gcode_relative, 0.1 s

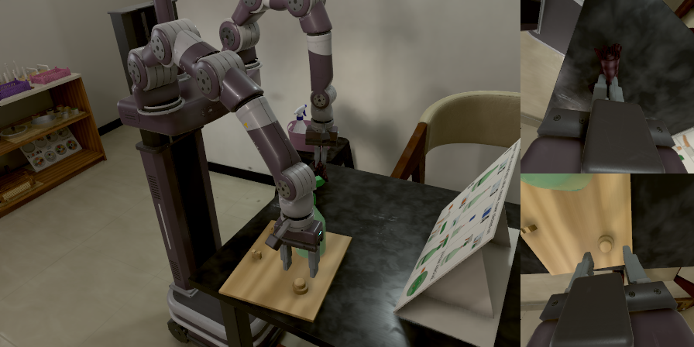R 544 -303 829, 0 0 -100, 99 13 0, 53. L 366 140 832, -6 -2 -100, 92 38 -6, 8. Base. Camera 926 -914 1488, -53 69 -49, 82 56 -10

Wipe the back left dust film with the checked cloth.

T2 G91 G1 X2.8 Y-27.1 Z0.3 A-0.1 B0.4 C-3.6 S5.8
